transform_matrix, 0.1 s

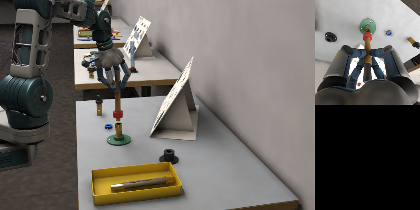R 499 108 236, 26 6 -96, 49 85 19, 17, tips 0 -18 156, 18 0 156, 0 18 156, -18 0 155. Base. Camera 107 -1155 642, 38 86 -35, 91 -40 1
matrix: -0.831 0.492 0.259 0.499 0.523 0.850 0.063 0.108 -0.189 0.188 -0.964 0.236; gripper: 0.017; thumb: 0.000 -0.018 0.156; index: 0.018 0.000 0.156; middle: 0.000 0.018 0.156; ring: -0.018 0.000 0.155
base: 0.000 0.000 0.000

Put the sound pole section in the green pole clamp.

matrix: -0.831 0.491 0.260 0.500 0.522 0.850 0.063 0.108 -0.191 0.188 -0.963 0.229; gripper: 0.002; thumb: 0.000 -0.008 0.151; index: 0.000 0.000 0.146; middle: 0.000 0.001 0.146; ring: -0.004 0.000 0.148
